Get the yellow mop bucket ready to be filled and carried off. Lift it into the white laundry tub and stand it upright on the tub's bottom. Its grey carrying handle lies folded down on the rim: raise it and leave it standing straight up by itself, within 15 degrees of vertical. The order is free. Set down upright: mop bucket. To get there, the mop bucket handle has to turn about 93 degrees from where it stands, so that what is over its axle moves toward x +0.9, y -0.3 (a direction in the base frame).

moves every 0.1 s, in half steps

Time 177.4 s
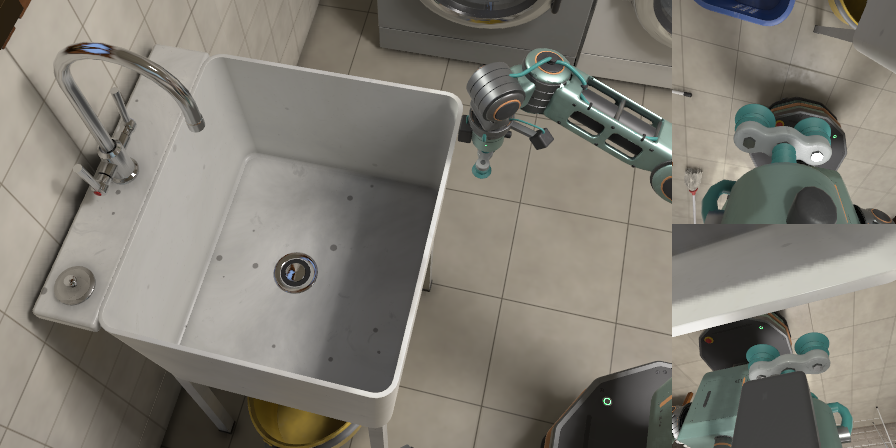C563 R542790417500600499527501596040e613764394 L500792279499600500526500597040e568764246

hold
Re502496493
Re506490482
Re506488474
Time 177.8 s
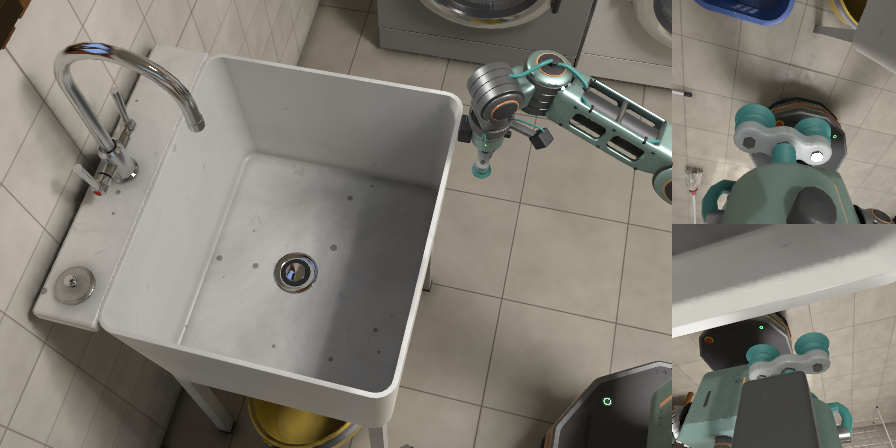C563 R542791417500600499527501596040e613763392 L500792279499600500526500597040e568764246

Re506488474
R502506496501500502500
R505514493503498503500
R508530488502498506500
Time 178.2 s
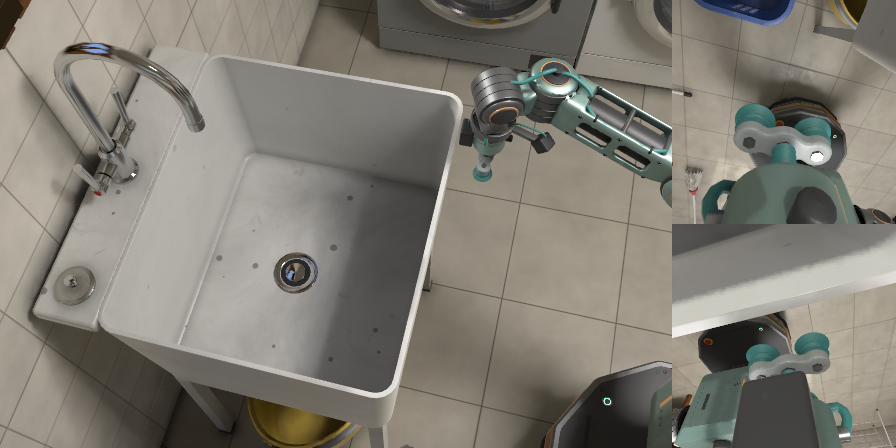C563 R542793416498600500526501597040e615761387 L500792279499600500526500597040e568764246

R509548479502498509500
R511568472503498513500
R512582468506496516500
R511590467504496517500
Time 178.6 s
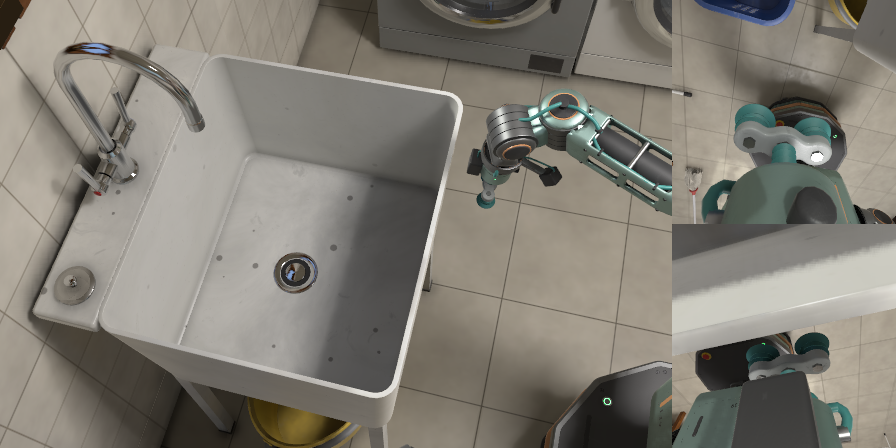C563 R544809410488599502524501597040e616757370 L500792279499600500526500597040e568764246

R507596468506496519500e490504400
R501600470506496519500e490508418
R496600471506496519500e486512435
R491602471504496520500
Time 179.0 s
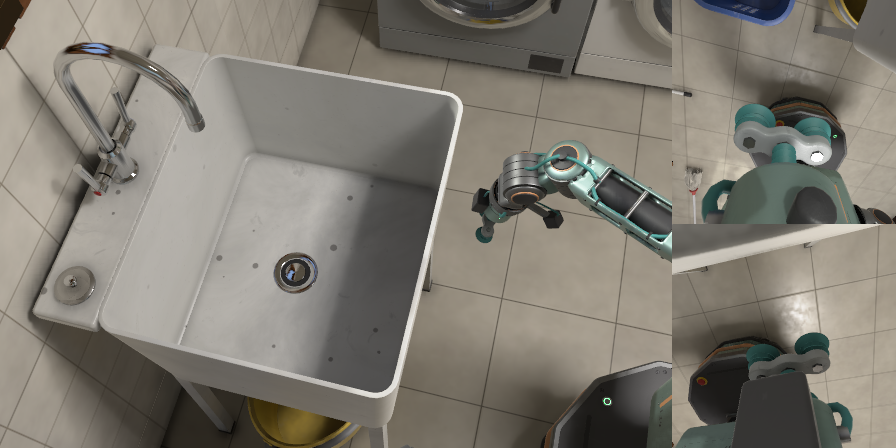C563 R544831403474596505522501598040e613759352 L500792279499600500526500597040e568764246

R486602472506494522500e482510473
R481600474506494522500e486506496
R476600476504496520500e481506514
R473602475504496520500e474508531
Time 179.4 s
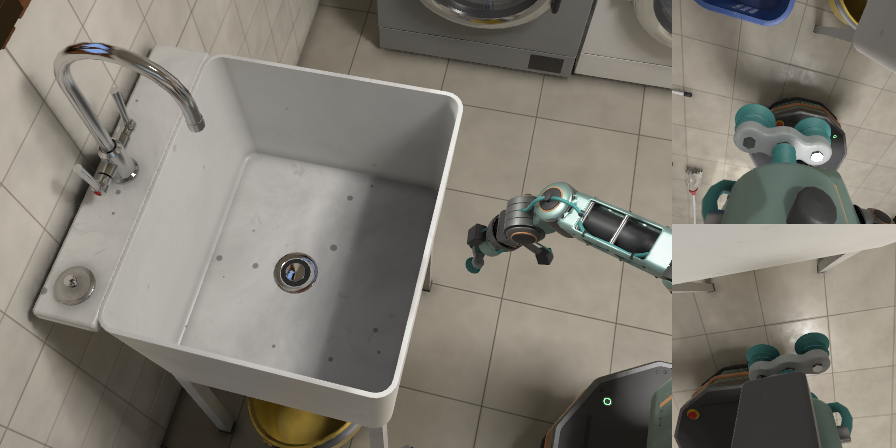C563 R540852398459591507519501598040e609761350 L500792279499600500526500597040e568764246

R472600477504496523500e466512543
R469600476504496523500e452520549
R468600475504496523500e435534541
R466600473504494523500e425546539
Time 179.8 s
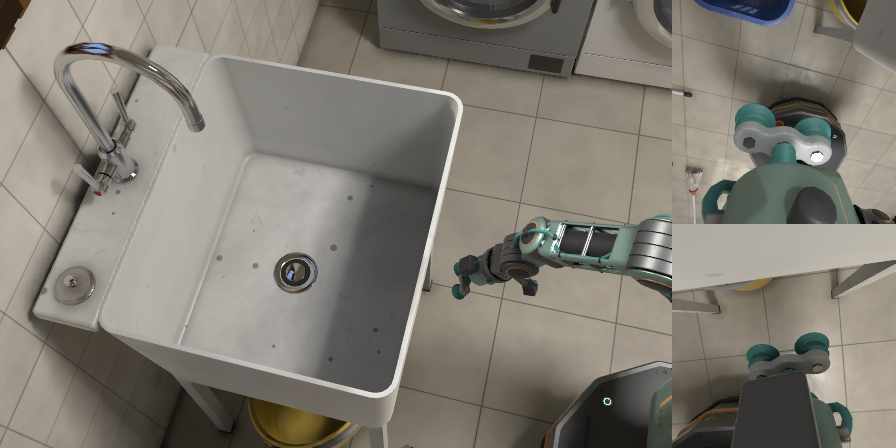C563 R534874393445583509516500599040e598765359 L500792279499600500526500597040e568764246

R468600472502494524500e423556548
R468602472502496524500e418568542
R470602471502496524500e414582526
R475598468501496523500e417592514
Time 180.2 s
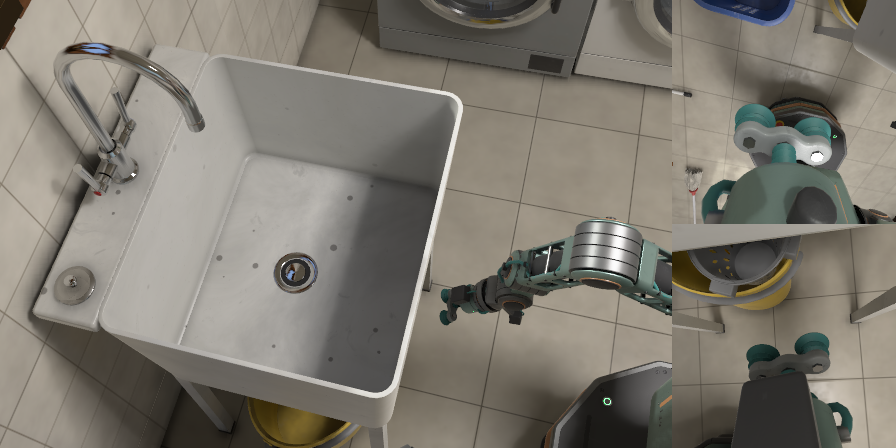C563 R527895387432572509512500599040e581780366 L500792279499600500526500597040e568764246

R481596469501496520500
R486584472500496516500e441584527
R492570478499498511500e459570538
R497550484499500508500e473552526
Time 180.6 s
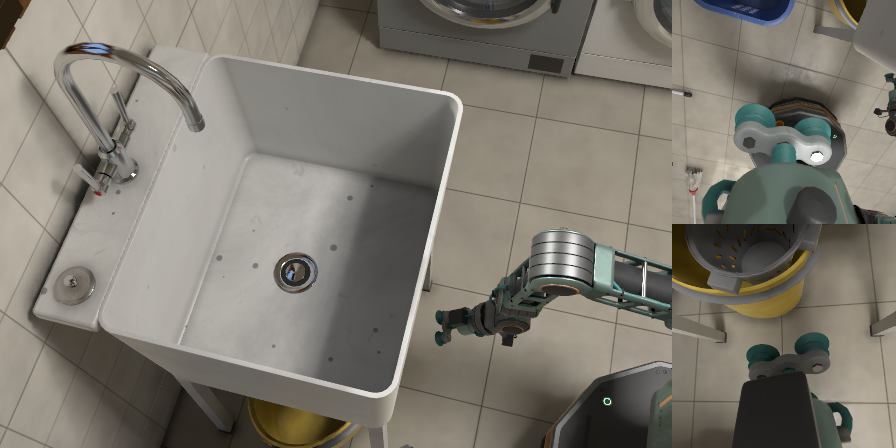C563 R525912382425565508510500599040e568797371 L500792279499600500526500597040e568764246

R501532489
R500516494
hold
hold
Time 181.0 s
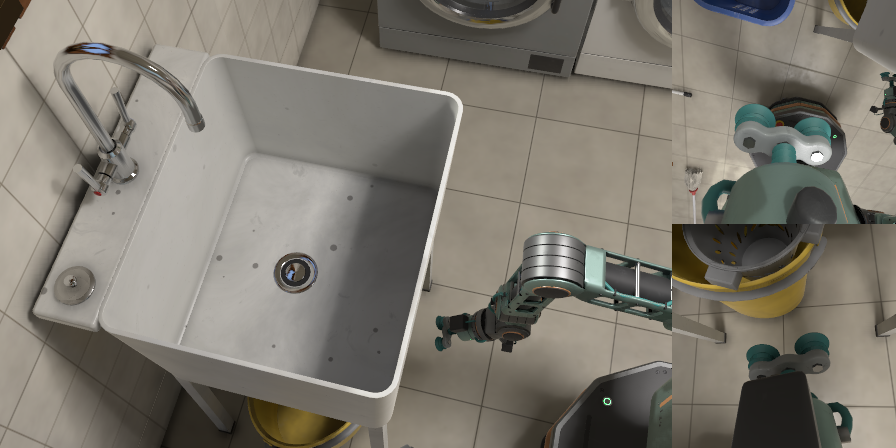C563 R525915381424564508511500599040e566802372 L500792279499600500526500597040e568764246

hold
R500502500 L500502500
R500512500e500514500 L500514500e500514500
R500530500e500530500 L500530500e500532500
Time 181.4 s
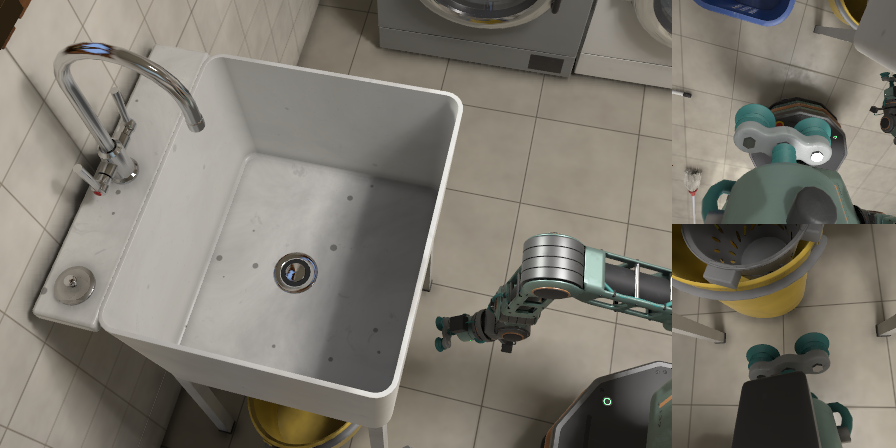C563 R525917381424564508511500599040e566803372 L500794279499600500526500597040e568765246

R500546500e498544501 L500544500e501542502
R500552500e496552501 L500552500e503542503
R500550500e496550501 L502550499e503540503
R500544500e498544501 L500544500e501540502
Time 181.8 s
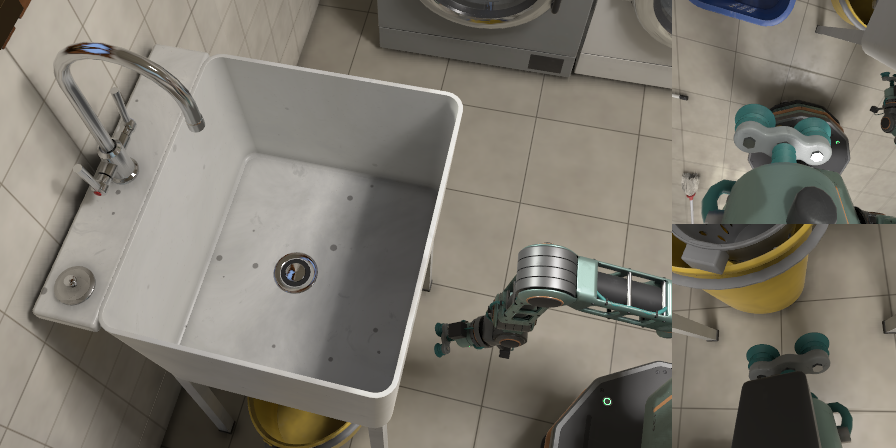C563 R525928381424564508511500599040e565813372 L500805279499600500526500597040e569773246

R500538500e500540500 L500538500e500540500
R500532500e504532499 L501532502e497542497
Re506518498 Le496534495
R500504500 L500504500
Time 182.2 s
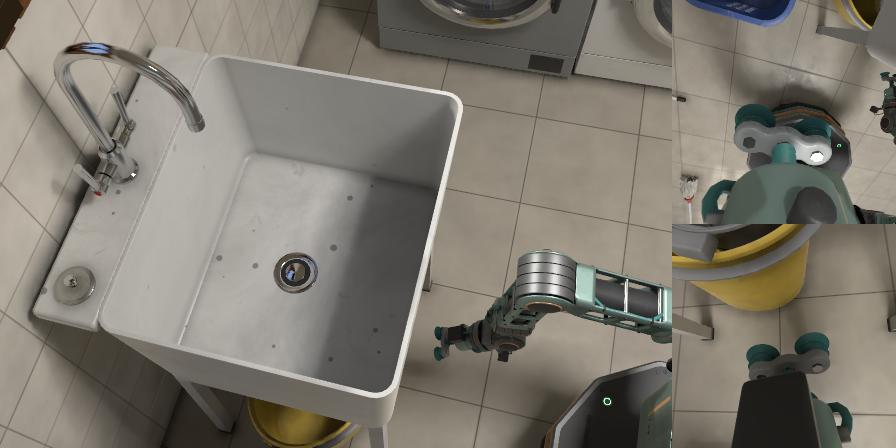C563 R525933381424564508511500599040e566820372 L500810279499600500526500597040e568782246

hold
hold
hold
R492508494501500507500
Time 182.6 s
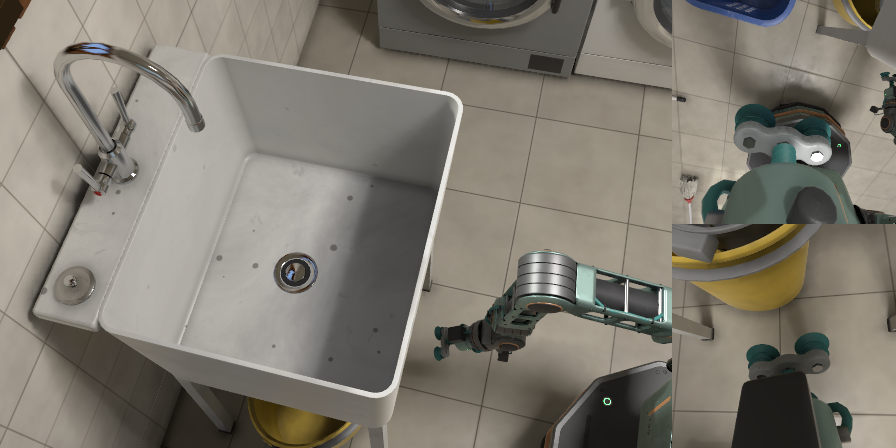C563 R525933381423564508511500599040e566820372 L500810279499600500526500597040e568782246

R483518486502498514500
R469532476502498524500
R457542469502500536500
R450550461503500543500 L500500500
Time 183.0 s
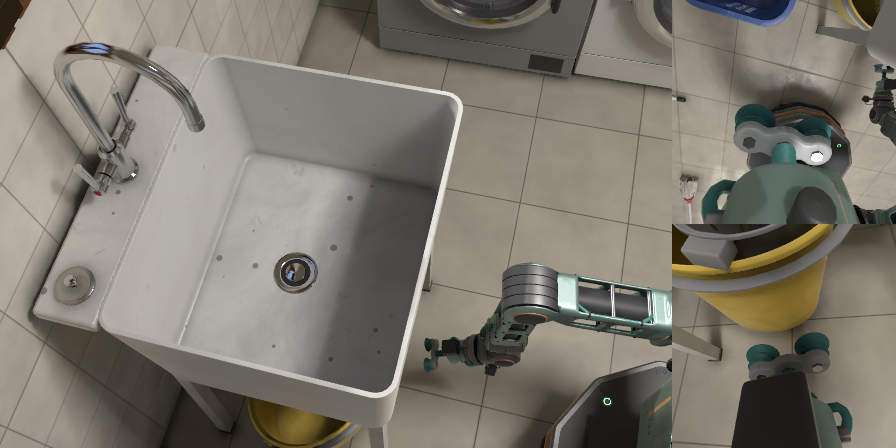C563 R517940376412547509510500599040e561832371 L500810279499600500526500597040e568782246

R448552461504500544500
R447552469504500544500
R445550479504500544500
R444548490504500541500
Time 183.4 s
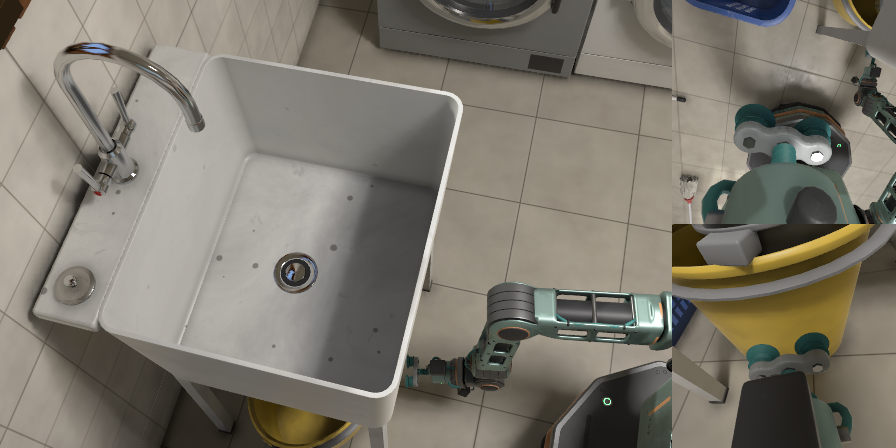C563 R505951370402517510510500599040e556858372 L500810279499600500526500597040e568782246

R443542502504500536500
R446532505502498527500
R448522508503500519460
R453512506501500510500
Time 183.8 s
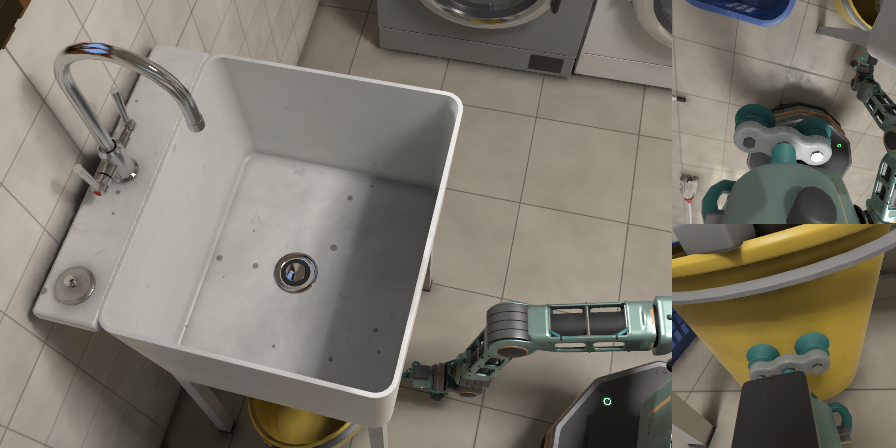C563 R493958372401499510510500600040e558876369 L500810279499600500526500597040e568782246

R458504507
R467500505
R476500505
R480500504
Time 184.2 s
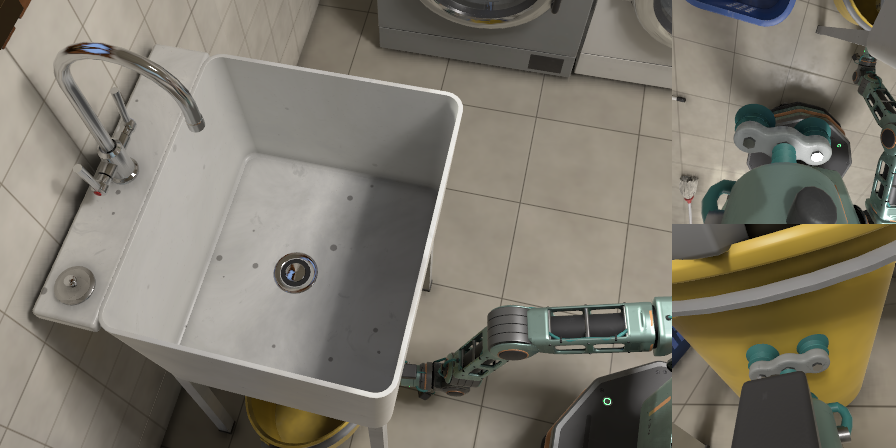C563 R487958372400498510510500600000e558880369 L500810279499600500526500597040e568782246

R480500504
R484500503
R490500501
R496500501
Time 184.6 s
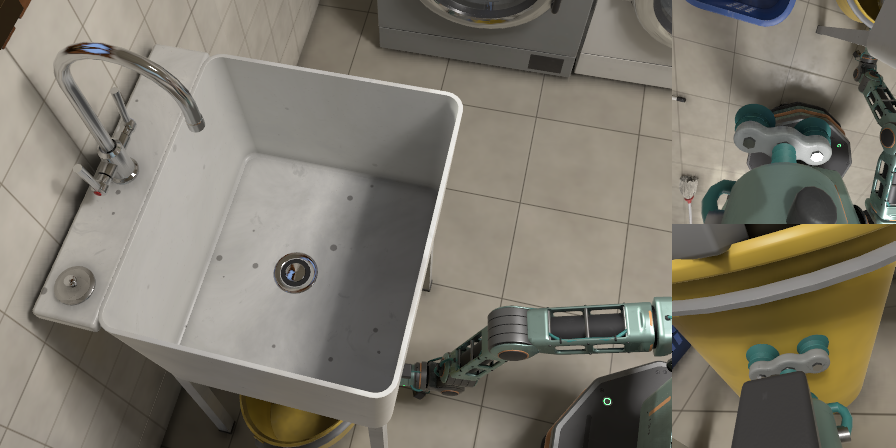C563 R484958373401497510510500600000e558881369 L500810279499600500526500597040e568782246

hold
hold
hold
R503500503
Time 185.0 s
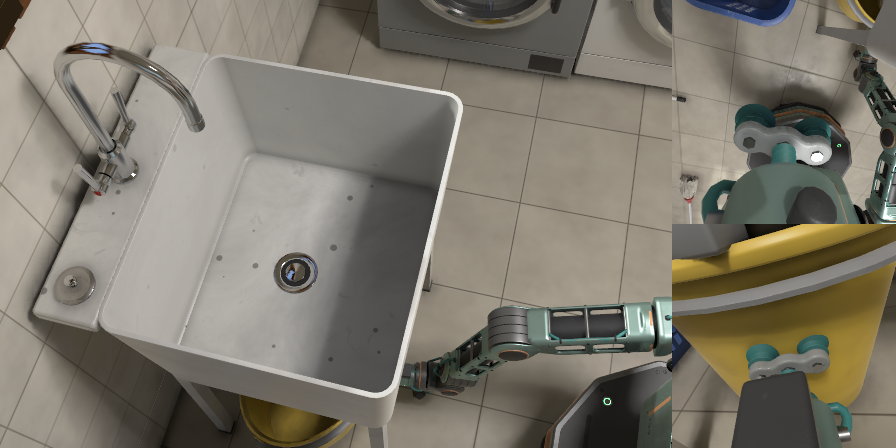C563 R484958373401498510510500600000e558881369 L500810279499600500526500597040e568782246

R507500508
R516500515
R524500522
R525500526
